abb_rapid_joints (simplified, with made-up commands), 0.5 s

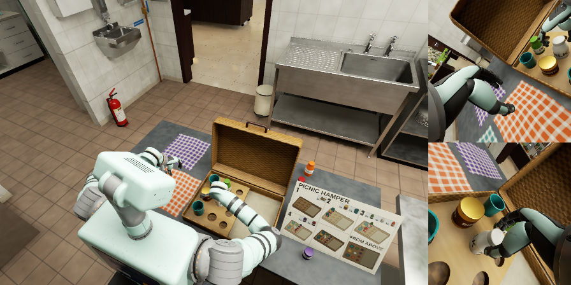R joints 41 29 -58 105 45 -89 82, 442 -37 906, -1 0 -100, 95 30 -1, 49, tips 13 8 104, 17 70 105, 3 70 105. L joints 29 52 -27 130 73 -102 72, 415 192 1032, -1 0 -100, -96 29 0, 49, tips 12 -9 105, 17 -70 106, 3 -70 106. Torso joints 348. Base. Camera -158 -328 1944, 64 32 -70, 41 -91 -5
T_ROB_R: MoveAbsJ [41.3,29.3,-58.3,104.8,45.3,-88.8,81.6], v10, fine, tool0;
T_ROB_R: g_MoveTo 49.5;
T_ROB_R: Set_thumb [12.7,8.0,104.3];
T_ROB_R: Set_index [17.5,70.3,105.3];
T_ROB_R: Set_middle [3.4,70.0,105.0];
T_ROB_L: MoveAbsJ [29.3,51.7,-27.4,130.0,73.3,-102.1,71.9], v10, fine, tool0;
T_ROB_L: g_MoveTo 48.8;
T_ROB_L: Set_thumb [12.4,-8.6,104.5];
T_ROB_L: Set_index [17.1,-70.1,105.7];
T_ROB_L: Set_middle [3.4,-69.9,105.6];
Set_torso [348.5];
Set_base [0.0,0.0,0.0];

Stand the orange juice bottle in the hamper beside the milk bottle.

T_ROB_R: MoveAbsJ [43.0,29.9,-55.8,108.6,50.4,-94.9,83.4], v40, fine, tool0;
T_ROB_R: g_MoveTo 48.7;
T_ROB_R: Set_thumb [12.6,8.9,104.4];
T_ROB_R: Set_index [16.7,70.3,104.5];
T_ROB_R: Set_middle [3.4,70.2,105.0];
T_ROB_L: Set_thumb [11.9,-8.5,104.5];
T_ROB_L: Set_index [17.2,-70.3,105.7];
T_ROB_L: Set_middle [3.5,-70.5,105.5];
